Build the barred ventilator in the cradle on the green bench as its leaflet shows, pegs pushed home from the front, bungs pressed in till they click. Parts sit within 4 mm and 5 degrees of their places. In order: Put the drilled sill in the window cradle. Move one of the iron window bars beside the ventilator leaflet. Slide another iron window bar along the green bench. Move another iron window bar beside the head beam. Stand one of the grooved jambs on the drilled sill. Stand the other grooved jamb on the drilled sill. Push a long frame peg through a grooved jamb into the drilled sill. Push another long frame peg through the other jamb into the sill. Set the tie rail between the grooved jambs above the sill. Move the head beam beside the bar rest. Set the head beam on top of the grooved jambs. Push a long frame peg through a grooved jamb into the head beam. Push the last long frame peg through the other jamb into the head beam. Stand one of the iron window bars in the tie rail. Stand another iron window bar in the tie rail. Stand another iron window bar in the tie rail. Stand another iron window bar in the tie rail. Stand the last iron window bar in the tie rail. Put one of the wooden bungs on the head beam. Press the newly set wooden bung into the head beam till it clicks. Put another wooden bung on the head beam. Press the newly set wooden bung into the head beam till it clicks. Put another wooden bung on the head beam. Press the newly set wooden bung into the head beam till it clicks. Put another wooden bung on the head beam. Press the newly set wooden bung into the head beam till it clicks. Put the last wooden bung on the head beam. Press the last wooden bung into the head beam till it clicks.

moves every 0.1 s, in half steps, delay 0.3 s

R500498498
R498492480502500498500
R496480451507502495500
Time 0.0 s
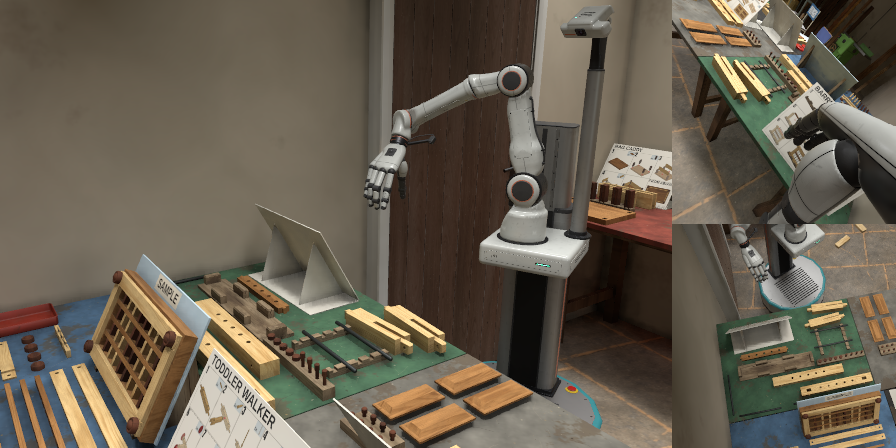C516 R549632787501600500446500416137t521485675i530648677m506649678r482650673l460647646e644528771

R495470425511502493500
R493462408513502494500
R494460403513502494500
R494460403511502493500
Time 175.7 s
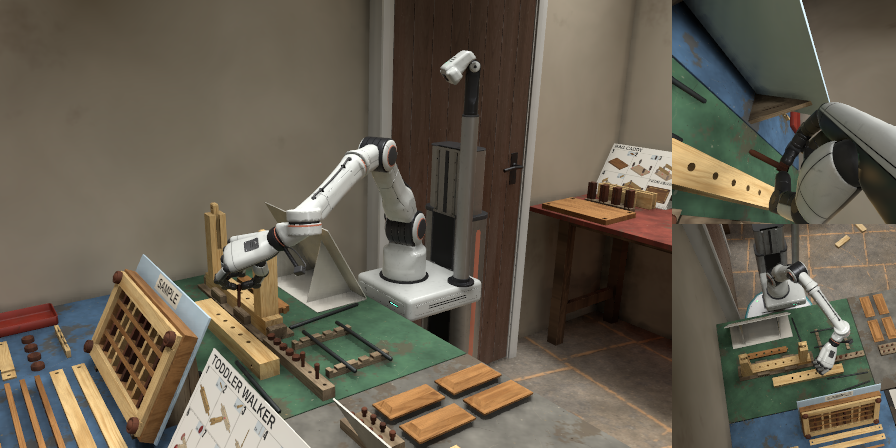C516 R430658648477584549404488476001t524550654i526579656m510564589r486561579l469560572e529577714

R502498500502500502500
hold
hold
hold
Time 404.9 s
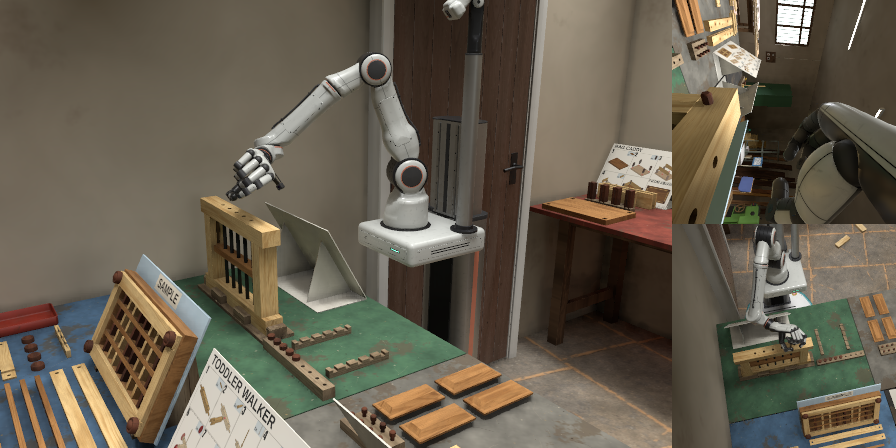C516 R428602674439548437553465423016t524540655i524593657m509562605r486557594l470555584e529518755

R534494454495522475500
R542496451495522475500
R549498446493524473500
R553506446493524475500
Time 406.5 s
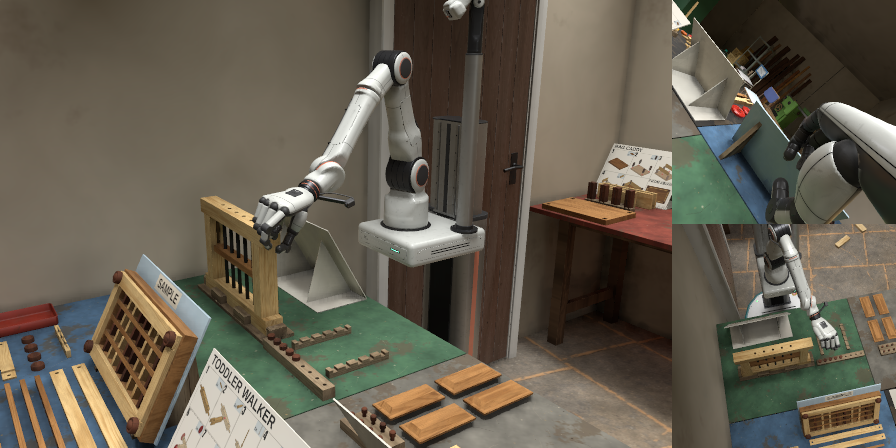C516 R457631635461588472454455423016t524540655i524593657m509562605r486557594l470555584e540517739

R504588502506530483500
R499580506506530483500
R497576510506530483500
R496576514504530484500
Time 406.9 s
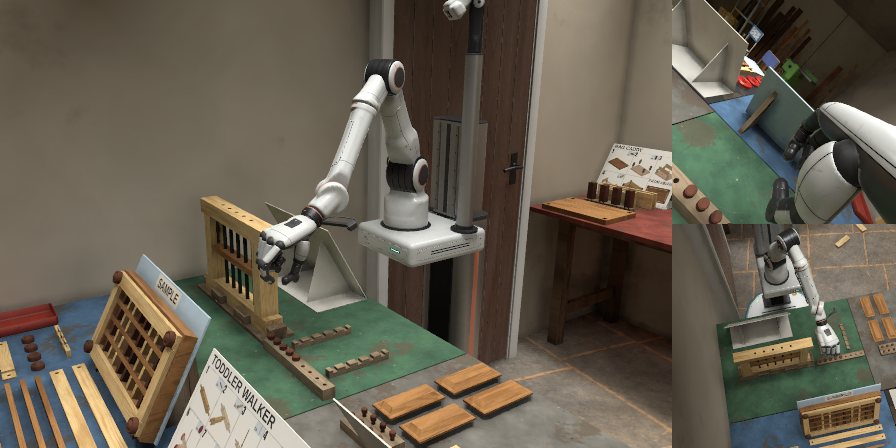C516 R460652633473595484433469433016t524540655i524593657m509562605r486557594l470555584e534523726

R496578516504530486500
R494580519504530486500
R494578519503528488500
R496568516503520492500
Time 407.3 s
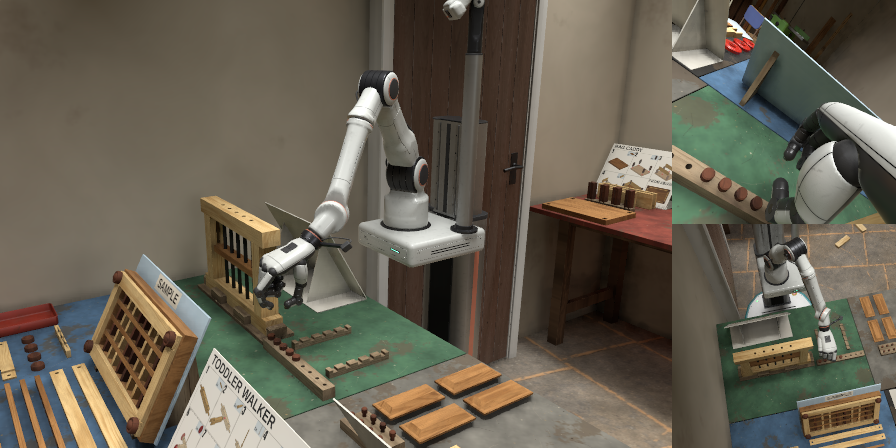C516 R460670635484598492415482450016t524540655i524593657m509562605r486557594l470555584e529531714

R499550510502510496500
R499526506
R500508504500502502500
hold
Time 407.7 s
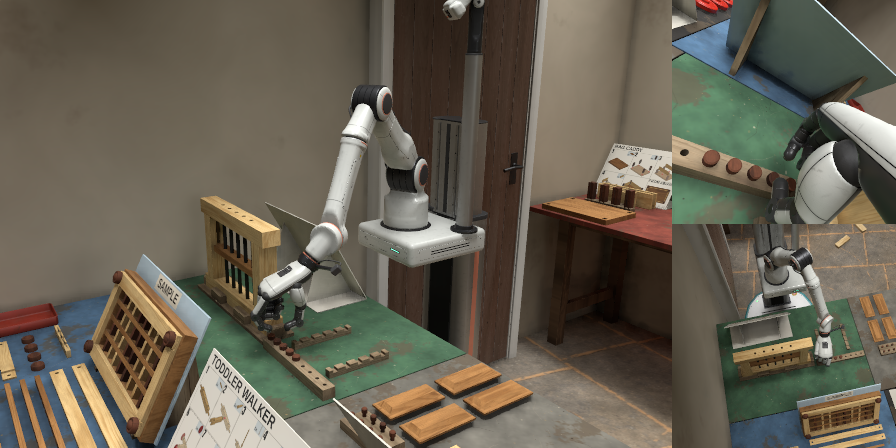C516 R459688638493600498406492468016t524540655i524593657m509562605r486557594l470555584e523542704

hold
hold
hold
R500498502
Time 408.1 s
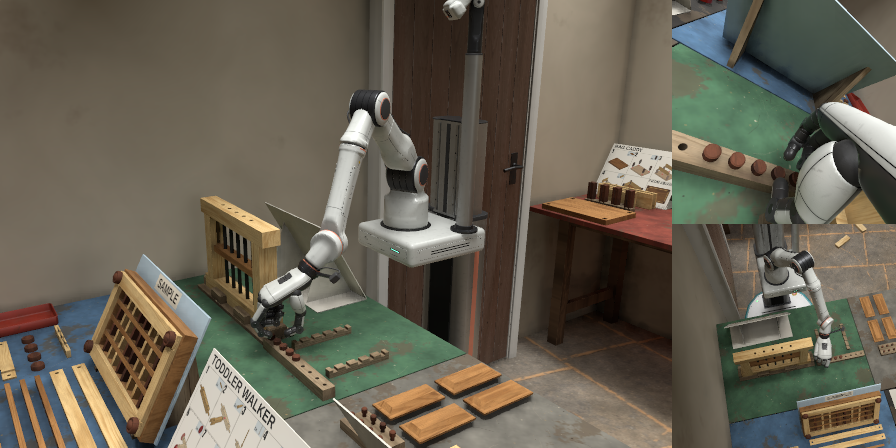C516 R459691639492600498405492470016t524540655i524593657m509562605r486557594l470555584e523542703

R498498504
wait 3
R500510502
R498520502
R498524504
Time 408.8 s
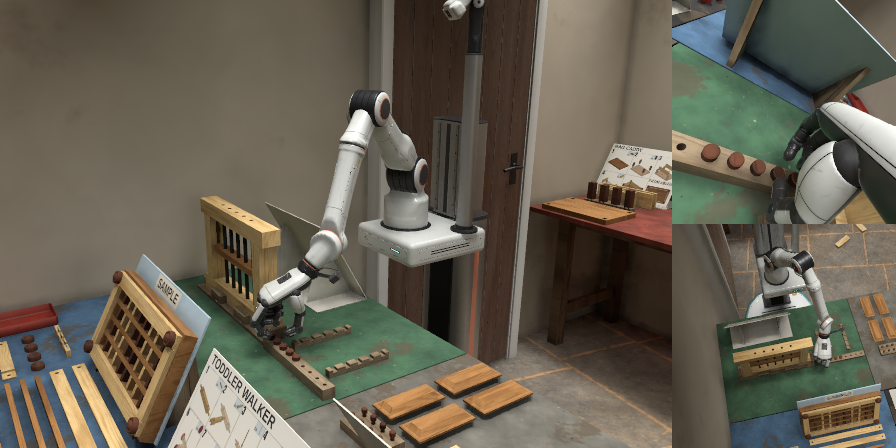C516 R458691639492600498405492469016t524540655i524593657m509562605r486557594l470555584e523543703

R498518504
R498510502
hold
Rt501500500
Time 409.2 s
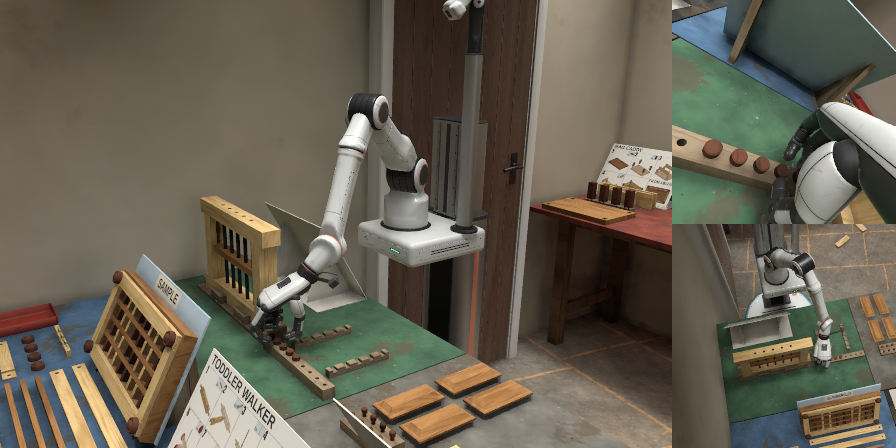C516 R458695639492600498405492469016t524540655i524593657m509562605r486557594l470555584e521545701

hold
Rt501502500i500497500
Rt500504500i500495500
Ri500495500
Rt500503500i501495500
Ri500495500
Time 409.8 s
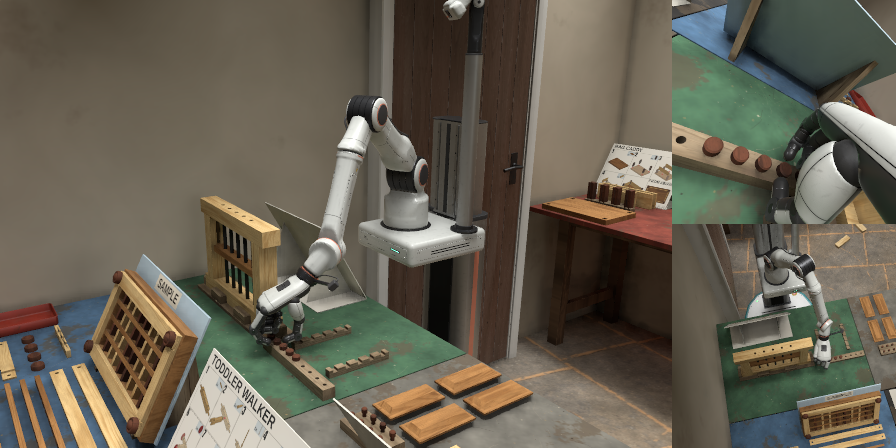C516 R458696639492600498405492469014t524542654i524592657m509562605r486557594l470555584e521546701

Rt500503500i500495500
Rt500503500i500494500
Rt500500499i500498499r500501499
Rm500500496r500501497l501501497
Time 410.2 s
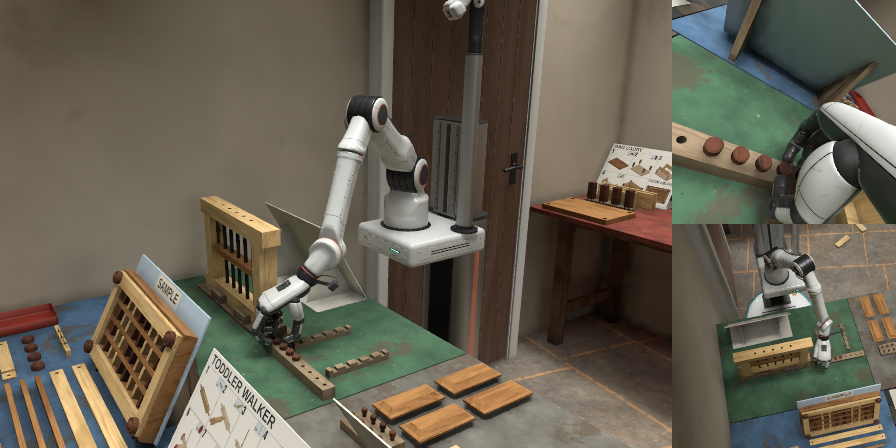C516 R458696639492600498405492469008t524545654i525586657m509562605r486557594l470555584e521546701

R502494504t501501499r500500496l501501496
R502488504t501504500i501497499m500500495r500500496
R502484502m500500496r500501496l500501497
R500484502
R500482502t500502499m500500498r500501498l500500498
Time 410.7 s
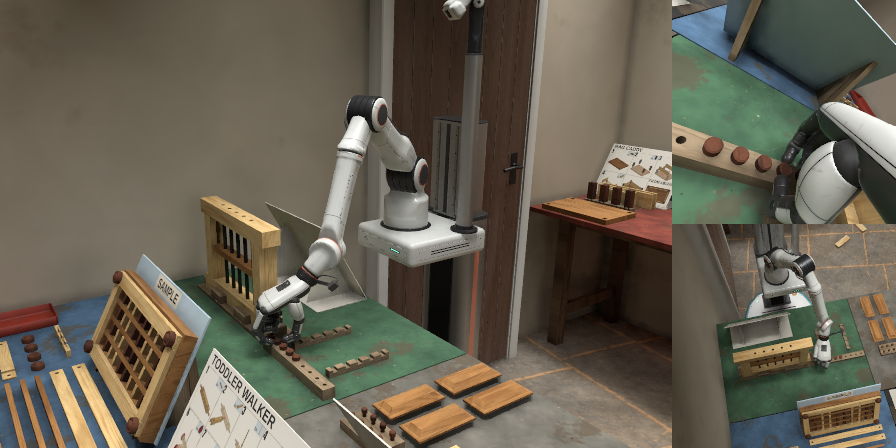C516 R458696639492600498405492469008t524544654i525584657m509562602r486557591l470556582e521546701

R500476502
R500454500
R500430498502502502500
R503410488502502504500
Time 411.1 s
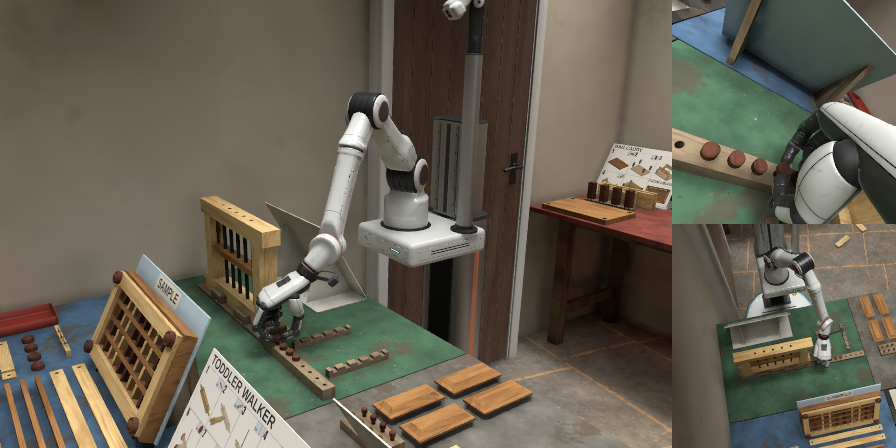C516 R458693639492600498405492469007t525545655i526584657m509562598r486558587l470557579e522544702

R504402480501500508500
R497398477501502508500
R489398478501504508500
R479398487501502506500
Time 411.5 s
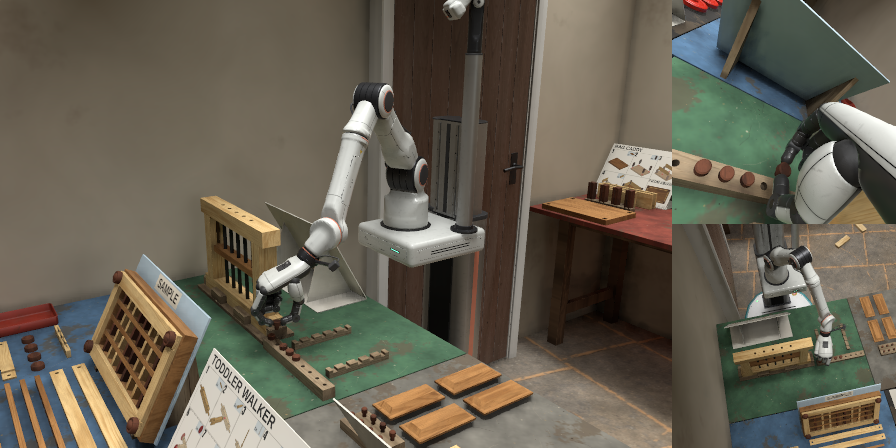C516 R458679637490599498405490471007t525545654i526584657m509562597r486558587l469557578e527536708

R472400499502502504500
R465400510500504502500
R465404520
R468406532498504500500
